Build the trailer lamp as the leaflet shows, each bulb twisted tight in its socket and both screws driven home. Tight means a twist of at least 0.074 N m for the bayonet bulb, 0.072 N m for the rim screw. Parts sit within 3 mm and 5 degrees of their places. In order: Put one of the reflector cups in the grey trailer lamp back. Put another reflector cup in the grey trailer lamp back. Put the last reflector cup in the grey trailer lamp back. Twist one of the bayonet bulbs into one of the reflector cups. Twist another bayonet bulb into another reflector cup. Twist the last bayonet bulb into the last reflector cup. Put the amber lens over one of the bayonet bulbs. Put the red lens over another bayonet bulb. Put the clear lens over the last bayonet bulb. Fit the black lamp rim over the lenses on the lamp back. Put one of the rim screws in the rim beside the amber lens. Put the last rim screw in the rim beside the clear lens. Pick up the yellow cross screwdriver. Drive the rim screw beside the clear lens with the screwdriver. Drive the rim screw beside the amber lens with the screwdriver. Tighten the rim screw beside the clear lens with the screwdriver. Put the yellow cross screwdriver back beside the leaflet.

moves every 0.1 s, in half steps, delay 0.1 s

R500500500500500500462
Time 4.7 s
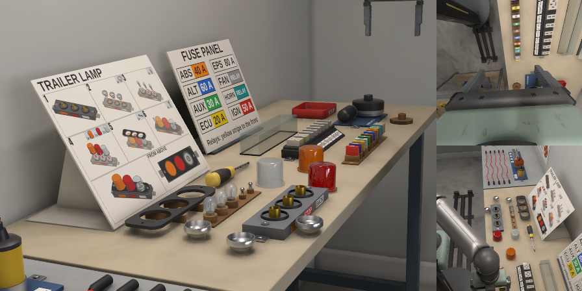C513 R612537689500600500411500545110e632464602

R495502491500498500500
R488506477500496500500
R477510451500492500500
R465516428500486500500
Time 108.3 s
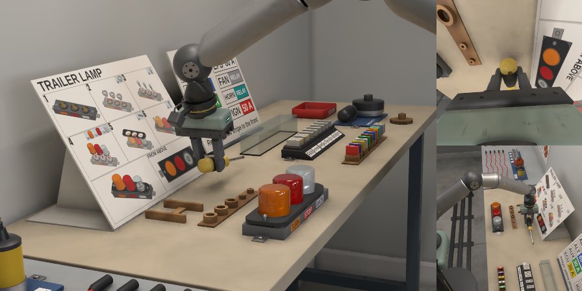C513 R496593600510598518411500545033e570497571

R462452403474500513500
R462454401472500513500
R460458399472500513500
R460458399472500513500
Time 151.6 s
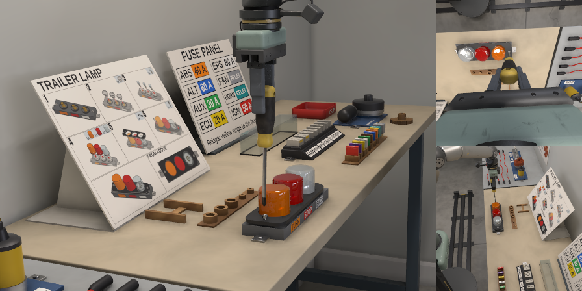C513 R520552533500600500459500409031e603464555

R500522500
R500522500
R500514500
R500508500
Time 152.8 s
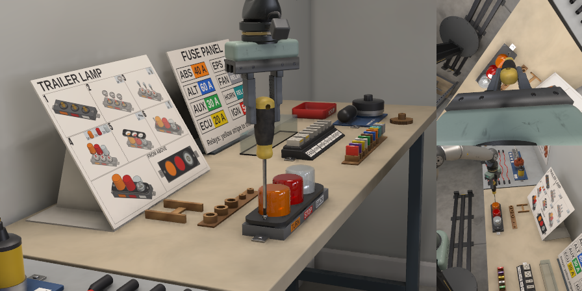C513 R520557533500600500401500485031e602465550

R500506500502604500500
R500506500502602500500
R500506500500602500500
R500506500500602500500
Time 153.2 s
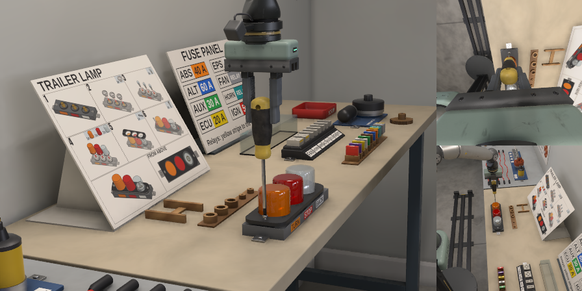C513 R520557533500600500420500560031e603465545

R500506500500602500500
R500506500500602500500e501502486
R500506500500602500500
R500506500500604500500
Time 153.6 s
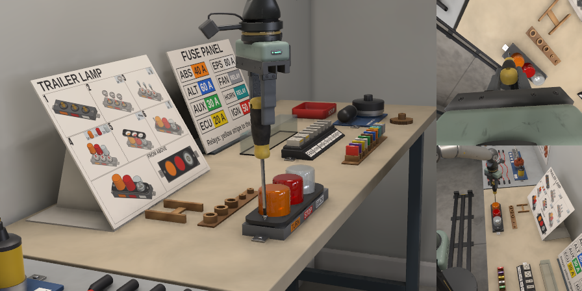C513 R520557533500600500475500597031e604465542

R500506498500602500500
R500506498500602500500
R500506498500602500500
R500506498500604500500
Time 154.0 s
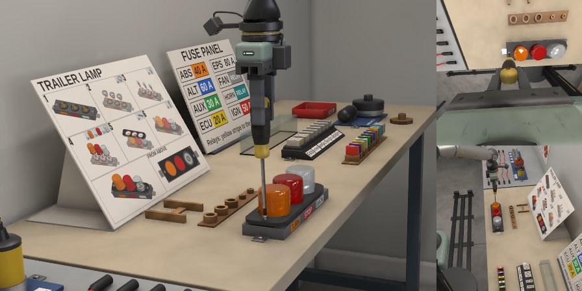C513 R520557533500600500559500581031e604466537

R500506500500602500500
R500506500500602500500
R500504498500602500500
R500504498500602500500
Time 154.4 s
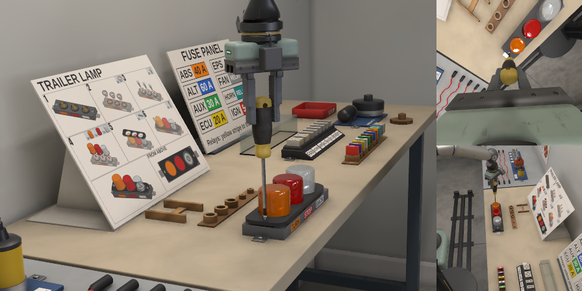C513 R520557533500600500597500525031e605467533

R500504500500602500500
R500502500500602500500
R502502498500596500500
R502502498500560500500
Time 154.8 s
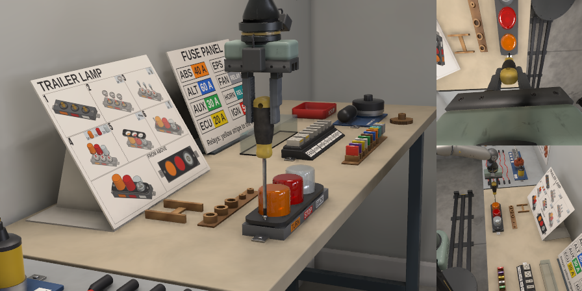C513 R520557533500600500581500442031e605469526

R500502498500520500500
hold
hold
R500498500
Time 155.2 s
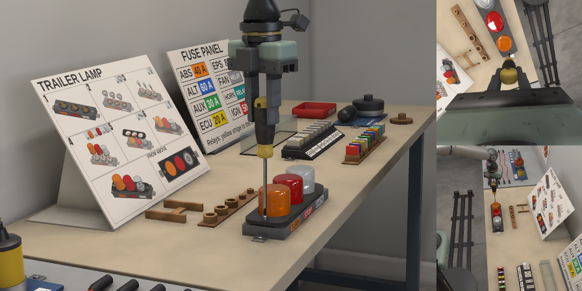C513 R520557533500600500570500428031e605470525

R500494500500492500500
R500494500500454500500
R500498502498416500500
R500500502498400500500
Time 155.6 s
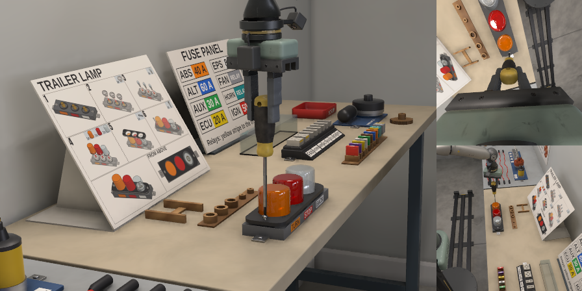C513 R520557533500600500585500447031e605468528

R500498500500398500500
R500500500500398500500
R498500500500396500500
R498498500500396500500
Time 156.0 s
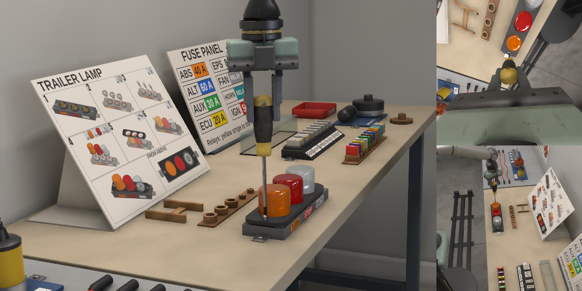C513 R520557533500600500597500523031e605467534

R500498500500396500500
R500500500500398500500
R500500500500398500500
R500500500500396500500
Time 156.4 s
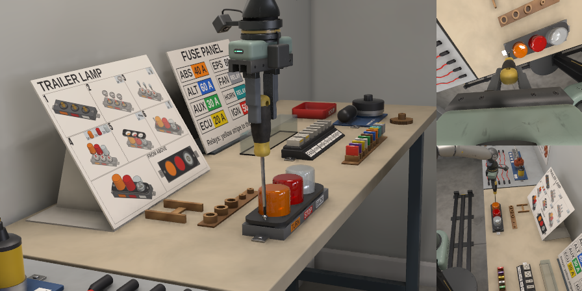C513 R520557533500600500551500586031e604466538

R500500500500396500500
R500500498500398500500
R500500498500398500500
R500500500500396500500
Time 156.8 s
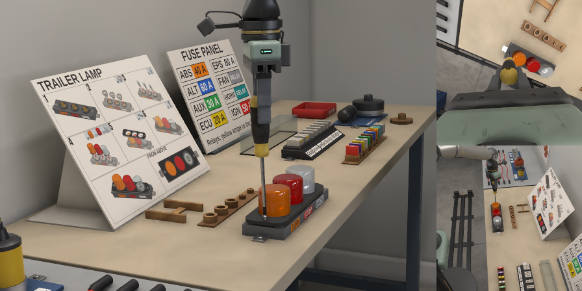C513 R520557533500600500483500599031e604465542

R500500500500396500500
R500500500500396500500
R500498500500396500500
R502498500500398500500
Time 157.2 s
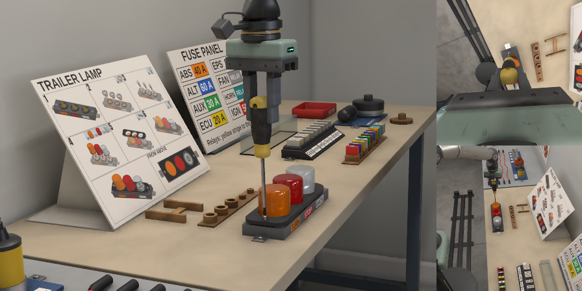C513 R520557533500600500418500557031e603465546

R502500500500398500500
R500500500500396500500
R500500500500396500500
R502500500500398500500
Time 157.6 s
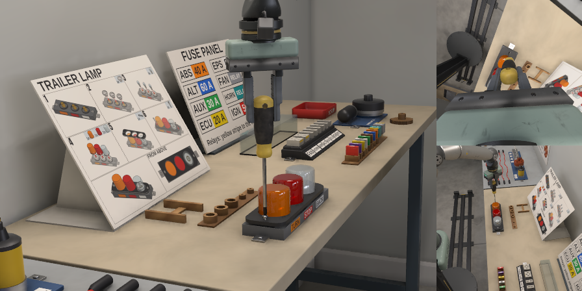C513 R520557533500600500404500470031e602465551

R502500500500404500500
R500504500500442500500
R500506500500480500500
hold
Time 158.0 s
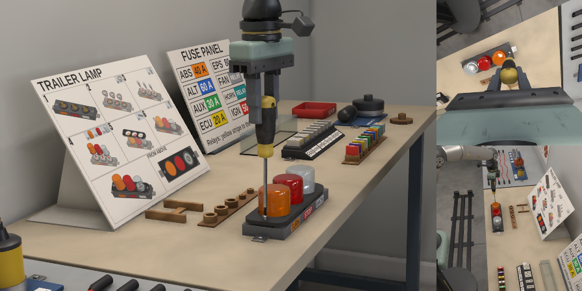C513 R520557533500600500434500425031e602465553

R500502500
hold
hold
R500502500500546500500
R500502500500590500500
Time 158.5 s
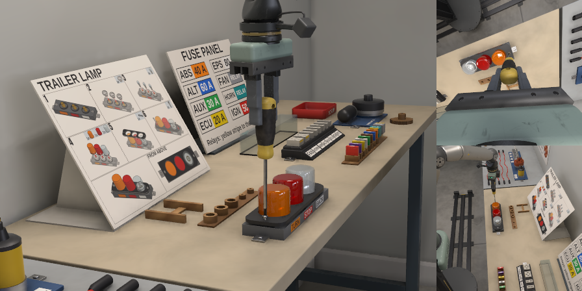C513 R520557533500600500425500434031e602465553

R500504500500602500500
R500504500500604500500
R500504500500606500500
R500504500500606500500
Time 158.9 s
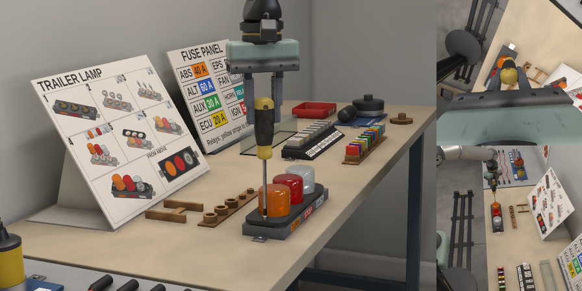C513 R520557533500600500400500507031e603465549

R500504500500604500500
R498504500500604498500
R498504500500606498500
R500504500500606500500
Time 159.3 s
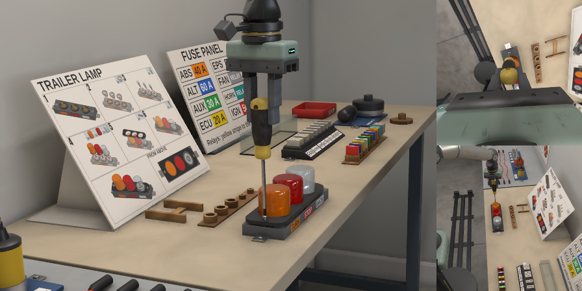C513 R520557533500600500435500576031e603465544

R502504500500604500500e501500486
R500504500500604500500
R500504500500606498500
R500504500500606498500
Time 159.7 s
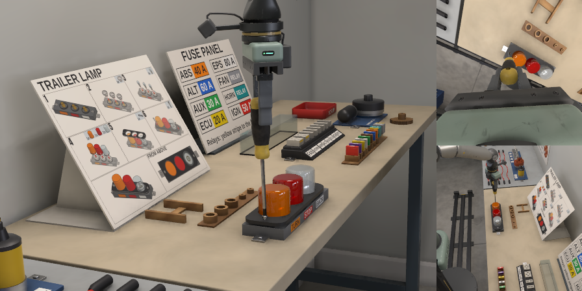C513 R520557533500600500510500600031e604465540

R500504500500604500500
R502504500500604500500
R500504500500606500500
R500504500500606498500
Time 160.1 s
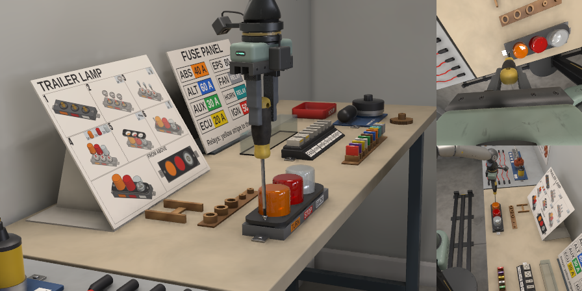C513 R520557533499600500571501570031e604466537

R500504498500604498500
R500504498500604500500
R502504500500606500500
R500504500500606500500
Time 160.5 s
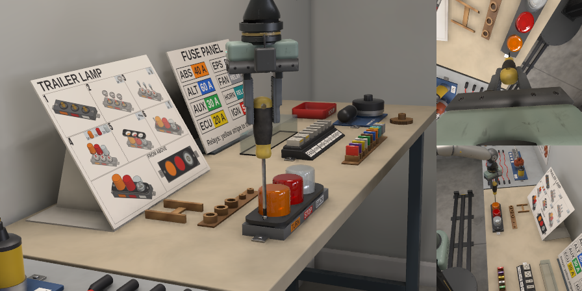C513 R520557533500600500599500487031e605468530

R500502500500604500500
R500502498500598500500
R500498500500562500500
R500494500500514500500
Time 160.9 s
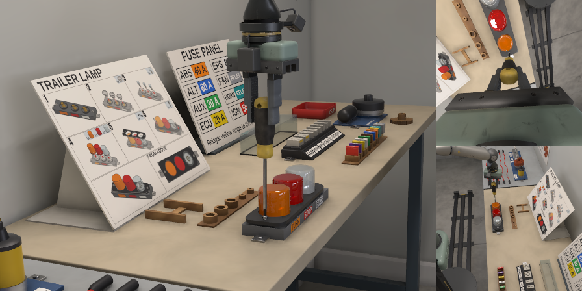C513 R520557533500600500571500429031e605469525

R500494500500458500500
R500498500500416500500
R500500500500400500500
R500498500500398500500
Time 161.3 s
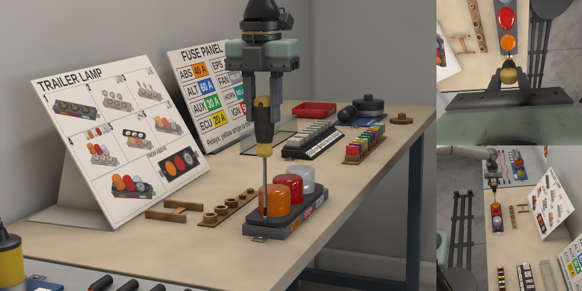C513 R520557533500600500594500465031e605468527

R500498500500396500500
R498500500500396500500
R498500500500396500500
R500500500500398500500
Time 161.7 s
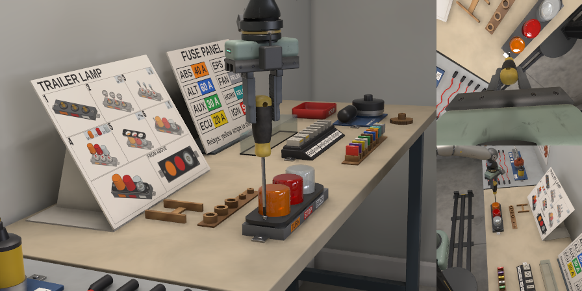C513 R520557533500600500586500552031e605466535

R500500500500398500500
R500498500500396498500
R500498500500396498500
R500500500500398500500
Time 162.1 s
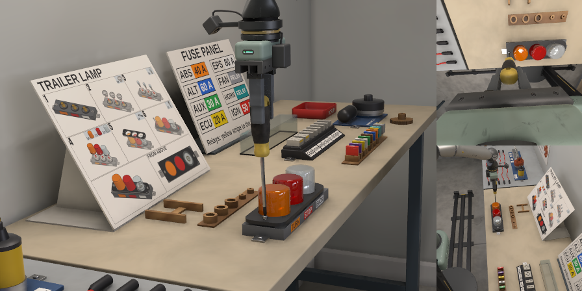C513 R520557533500600500532500595031e604466538

R500500500500398500500
R500500500500398500500
R500500500500396500500
R500500500500396500500
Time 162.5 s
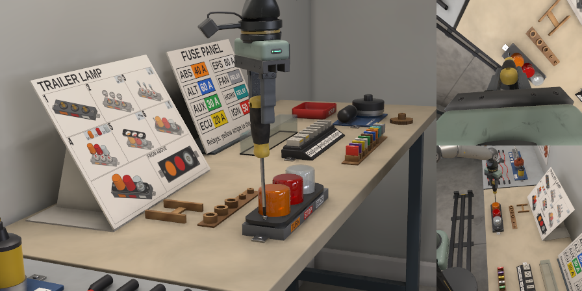C513 R520557533500600500446500584031e603465544

R500500498500396500500
R500500498500398500500
R502500500500396500500
R502500500500396500500
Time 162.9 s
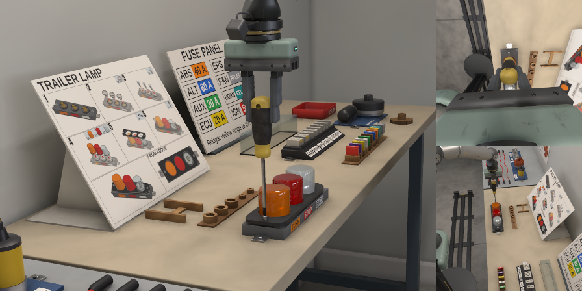C513 R520557533500600500405500530031e603465547

R500498500500398500500
R500498500500398500500
R500500500500396500500
R502500500498404500500
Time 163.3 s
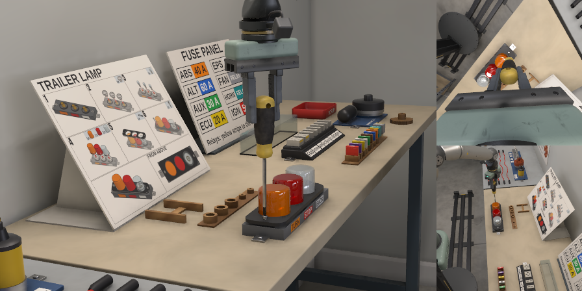C513 R520557533500600500412500452031e602465551

R500504500498442500500
R500506502500480500500
R500504498
hold
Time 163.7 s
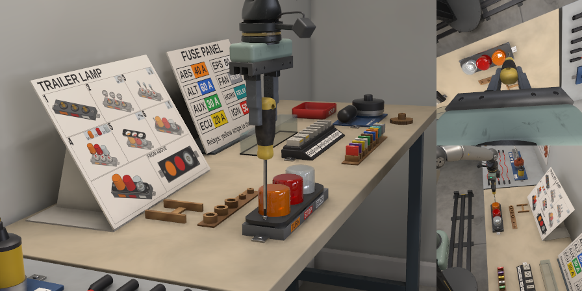C513 R520557533500600500435500424031e601465553

R500502500
hold
R500502500500508500500
R500502500500544500500
R500502500500584500500
